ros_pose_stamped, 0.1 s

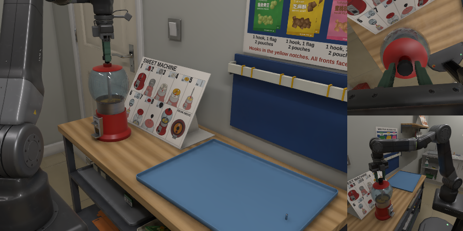R 528 361 319, 0 0 -100, -38 -92 0, 40. Base. Camera -74 -699 560, 61 70 -37, 75 -66 0
pose: {position: {x: 0.5278, y: 0.3614, z: 0.3187}, orientation: {x: -0.981, y: 0.196, z: 0.002, w: 0.002}}
gripper: {position: 0.0402}
base: {forward: 0.0000, left: 0.0000, turn_left: 0.000}

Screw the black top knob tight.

pose: {position: {x: 0.5282, y: 0.3618, z: 0.3187}, orientation: {x: -1.000, y: -0.017, z: 0.000, w: 0.005}}
base: {forward: 0.0000, left: -0.0002, turn_left: 0.000}
